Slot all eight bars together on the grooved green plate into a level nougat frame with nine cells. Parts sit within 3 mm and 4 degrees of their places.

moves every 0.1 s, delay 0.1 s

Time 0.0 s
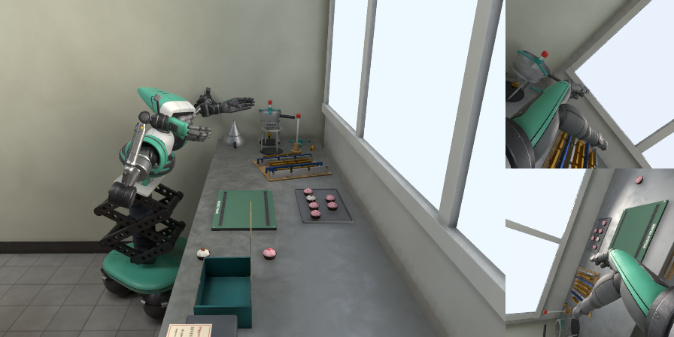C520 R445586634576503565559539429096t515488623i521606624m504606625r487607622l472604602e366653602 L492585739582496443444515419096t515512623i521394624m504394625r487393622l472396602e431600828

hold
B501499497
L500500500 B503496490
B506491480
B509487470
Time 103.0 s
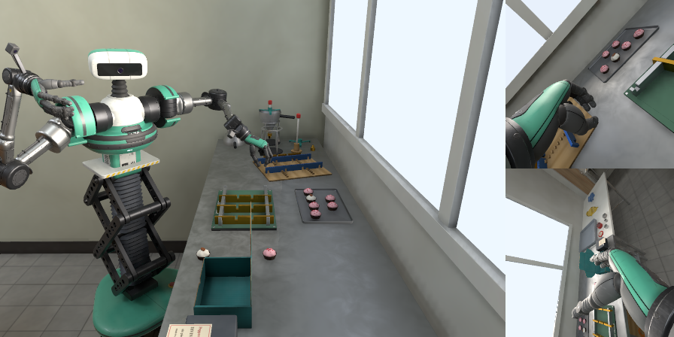C520 R372537518600503507505540408096t515488623i521606624m504606625r487607622l472604602e295606545 L511635645517599497404517523017t515469624i524437625m506437625r490460566l478461559e455579735

L510500527497481503500
L510500527498482503500
L509500527498482502500
L509500527497481501500
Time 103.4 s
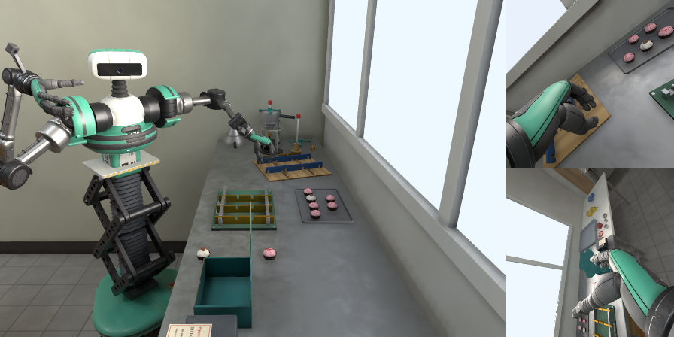C520 R372537518600503507505540408096t515488623i521606624m504606625r487607622l472604602e295606545 L515635657512599497401512495017t515469624i524437625m506437625r490460566l478461559e454579737

L509500527496481499500
L509499526497482497500
L508499526497482496500e495503504
L508500526497482496500e495504504
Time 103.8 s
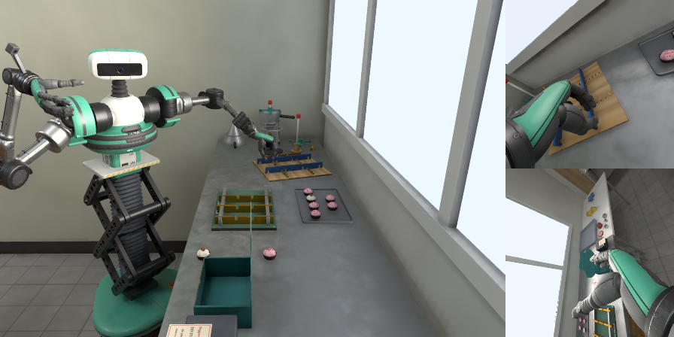C520 R372537518600503507505540408096t515488623i521606624m504606625r487607622l472604602e295606545 L519635668514599495406512468017t515469624i524437625m506437625r490460566l478461559e451579739

L509500527497482497500e496503504
Re500499501 L509499527497481497500e497501503
L508500526497481496500
L508499526496482496500
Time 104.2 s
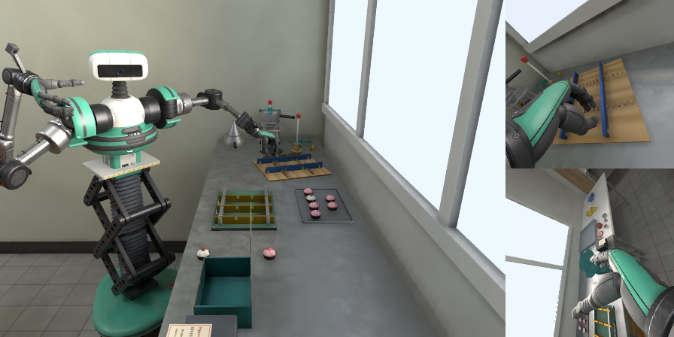C520 R372536518600503507505540408096t515488623i521606624m504606625r487607622l472604602e295605545 L524635681521598495421514440017t515469624i524437625m506437625r490460566l478461559e449580741

L508501526497482497500
L509500526497481496500
L509500526497481496500
L509500526497482497500
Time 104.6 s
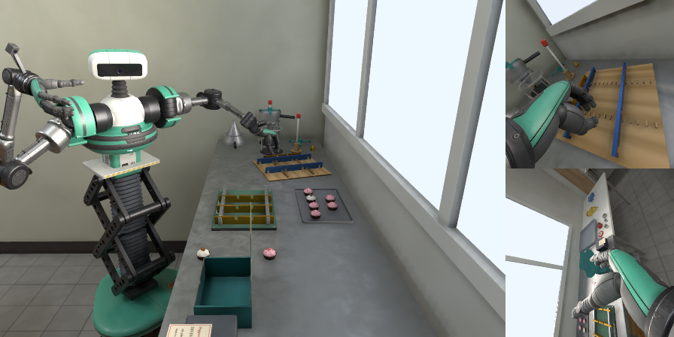C520 R372537518600503507505540408096t515488623i521606624m504606625r487607622l472604602e295605545 L528635692528596496441514420017t515469624i524437625m506437625r490460566l478461559e449580742

L508500526497482497500
L508500526497482496500
L509499526497482496500
L509499526496481496500
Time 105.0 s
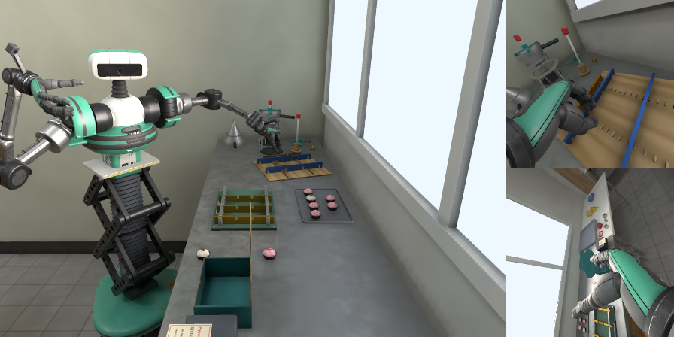C520 R372537518600503507505540408096t515488623i521606624m504606625r487607622l472604602e295605545 L532635702532595499462512408017t515469624i524437625m506437625r490460566l478461559e449580741

L508500525496481497500
L508500525497482497500
L509500526497482496500
L509500526497482496500
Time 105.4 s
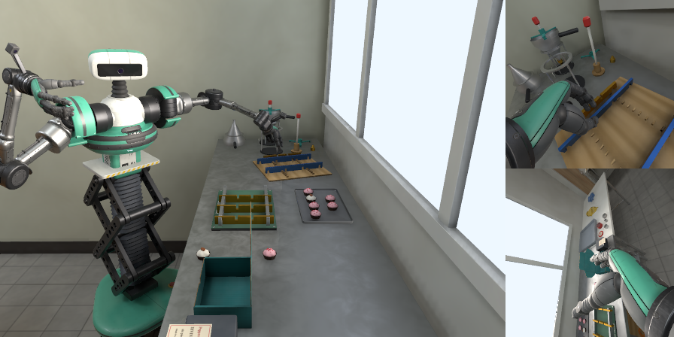C520 R372537518600503507505540408096t515488623i521606624m504606625r487607622l472604602e295605545 L536635713537593503488507401017t515469624i524437625m506437625r490460566l478461559e451580740

L508501525497482497500
L508502524497483497500
L507508520498486497500
L504517513499490498500
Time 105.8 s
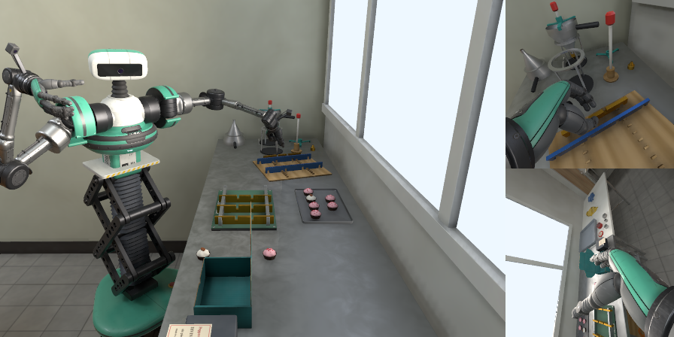C520 R372537518600503507505540408096t515488623i521606624m504606625r487607622l472604602e295605545 L540636724540591508515502401017t515469624i524437625m506437625r490460566l478461559e453580738

L502521508499494499500
L501517503
L500510501
hold
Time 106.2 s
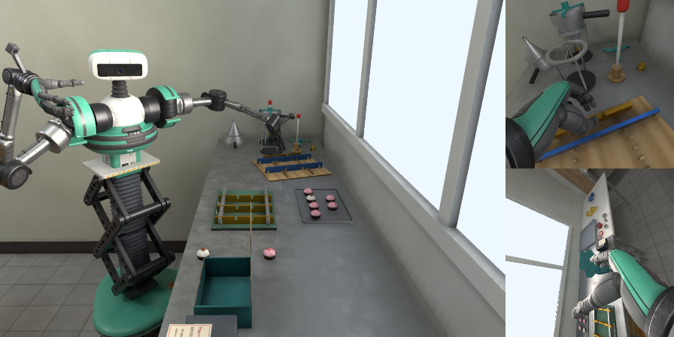C520 R373537518600503507505540408096t515488623i521606624m504606625r487607622l472604602e295605545 L542643728540591511525500403017t515469624i524437625m506437625r490460566l478461559e455580735

hold
hold
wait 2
L499501500
L498503499
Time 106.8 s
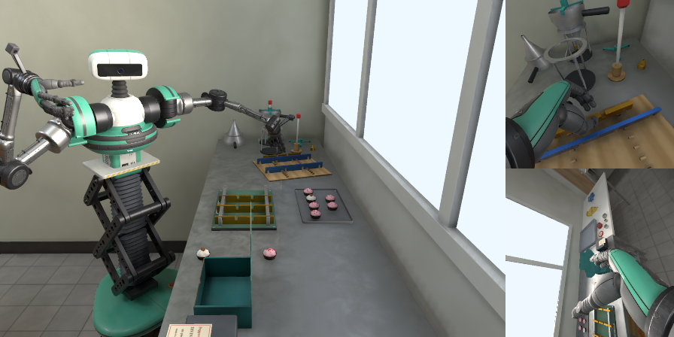C520 R372537518600503507505540408096t515488623i521606624m504606625r487607622l472604602e295605545 L541644728540591510525500403017t515469624i524437625m506437625r490460566l478461559e455580735

L497505499500500499500
L497505499
L498504500
L498504500500501500500
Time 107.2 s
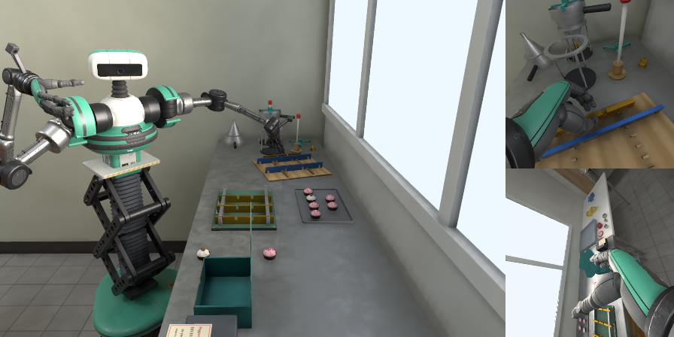C520 R372537518600503507505540408096t515488623i521606624m504606625r487607622l472604602e295605545 L540646727541591510525500403017t515469624i524437625m506437625r490460566l478461559e455581736

L498505500
L499505500
L500504500
L500504500
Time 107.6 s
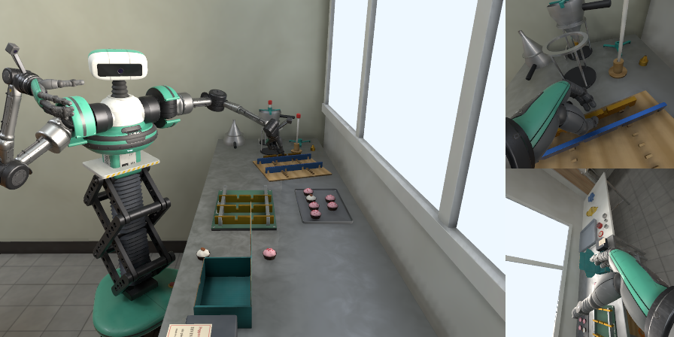C520 R372537518600503507505540408096t515488623i521606624m504606625r487607622l472604602e295605545 L540648727541591510524500403017t515469624i524437625m506437625r490460566l478461559e455581736

L499505500
L499505500
L500505500
L500505500
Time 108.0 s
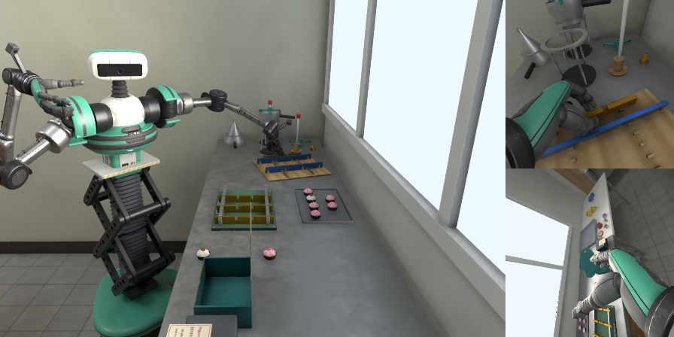C520 R372537518600503507505540408096t515488623i521606624m504606625r487607622l472604602e295605545 L540650727541591510524500403017t515469624i524437625m506437625r490460566l478461559e455581735

L500505500
L500504500
L500502500
L500501500
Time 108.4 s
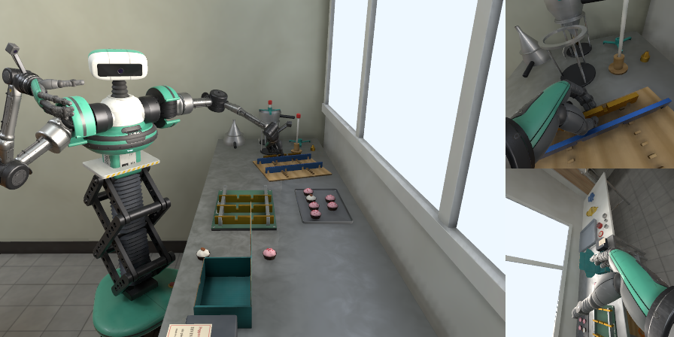C520 R372537518600503507505540408096t515488623i521606624m504606625r487607622l472604602e295605545 L540652727541591510524500403017t515469624i524437625m506437625r490460566l478461559e456581735

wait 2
Lt500498500i500502500m500502500
Lt500495500i500504500m500504500
Lm500504500
Lt500496500i500504500m500504500
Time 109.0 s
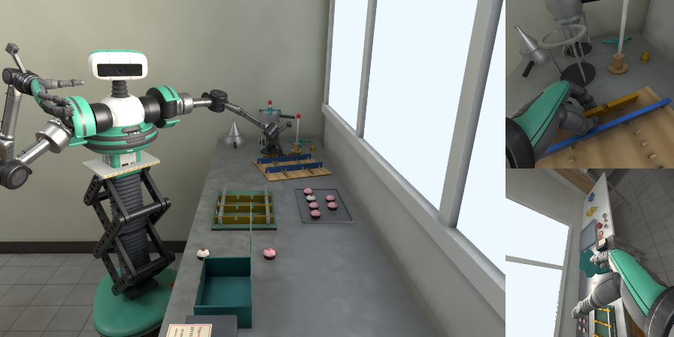C520 R372537518600503507505540408096t515488623i521606624m504606625r487607622l472604602e295605545 L540653727541591510524500403013t515467624i524439625m506439625r490460566l478461559e456581735

Lt500495500i500504500m500504500
Lt500501500i500505500m500505500
Lt501496498i499501499m500501499
Lt501489496i499503498m499503498r500499498l501500498
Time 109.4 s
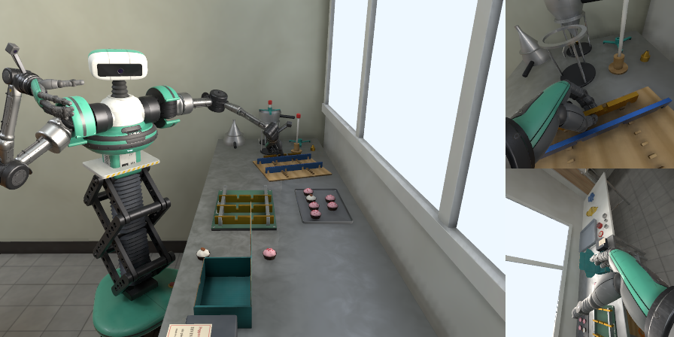C520 R372537518600503507505540408096t515488623i521606624m504606625r487607622l472604602e295605545 L540653727541591510524500403007t515465625i524443626m507443626r490460566l478461559e456581735

Lt502481493i499505497m499505496r500500497
Li499507498m499506497r500500497l501500497
Lt502485495m500507497r500500497
Li498508497r500500497l500500498
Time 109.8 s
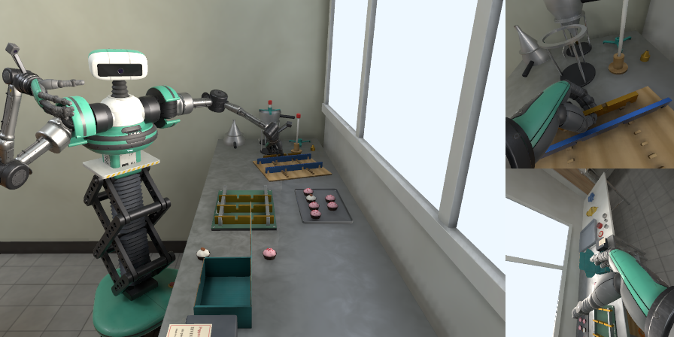C520 R373537518600503507505540408096t515488623i521606624m504606625r487607622l472604602e295605545 L540653727541591510524500403005t515463624i524442625m506443625r490460563l479461557e456581735

Lr500500497l500500498
Lr500500497l500499498
hold
L500498500r500499497l500499498
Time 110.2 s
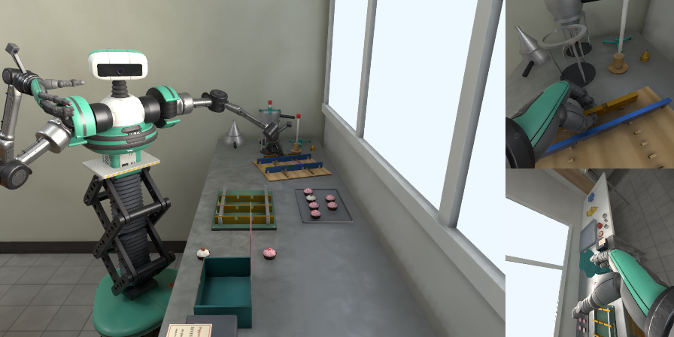C520 R372537518600503507505540408096t515488623i521606624m504606625r487607622l472604602e295605545 L540653727541591510524500403005t515463624i523443625m506443625r490460559l479460554e456581735

L500494500
L500489500
L499481500t501485495r499499499l500499498
L499473499
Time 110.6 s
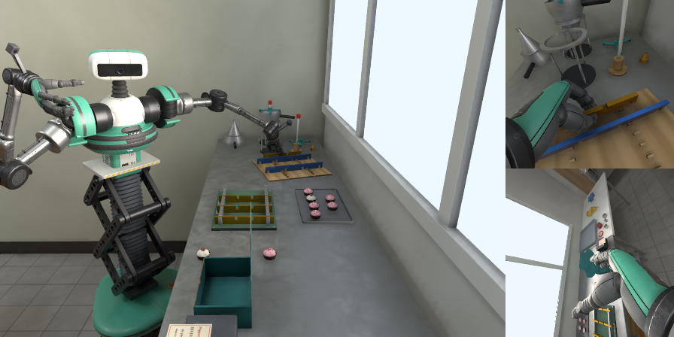C520 R373537518600503507505540408096t515488623i521606624m504606625r487607622l472604602e295605545 L540648727541591510524500403005t515463624i523443625m506443625r490459557l478459552e455581736

L499465498500502500500
L498462495501504500500r500498499
L494472489501510499500
L492487481501516499500
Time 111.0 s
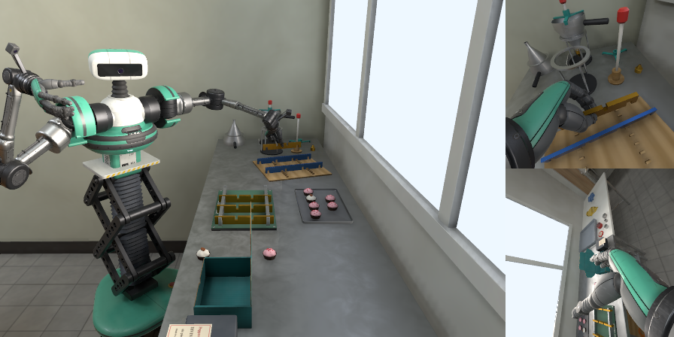C520 R373536518600503507505540408096t515488623i521606624m504606625r487607622l472604602e295605545 L539635725542590508517501401005t515463624i523443625m506443625r490457556l478458551e451579740

L490496479501519499500
L491499478501520499500
L491500478501520499500
L490500478501520499500
